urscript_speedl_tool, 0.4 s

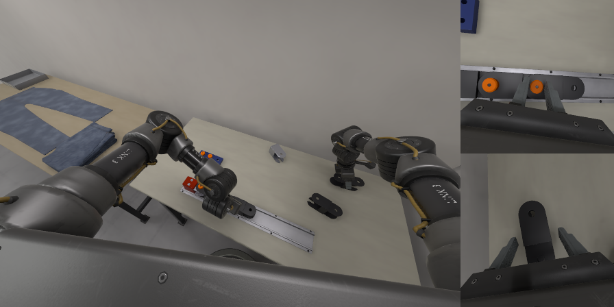R 592 692 376, 48 86 -16, -31 0 -95, 82. L 13 669 260, 27 88 40, 83 0 -56, 31. Base. Camera 744, 0 79 62, 100 0 0

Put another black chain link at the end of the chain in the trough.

speedl(in_tool([-0.002, 0.000, 0.044, 0.00, 0.00, 0.00]), a=5) # right
rq_move(65) # right
speedl(in_tool([-0.001, 0.001, 0.000, 0.00, 0.00, 0.00]), a=5) # left
rq_move(164) # left
set_base([0.000, 0.000, 0.000])
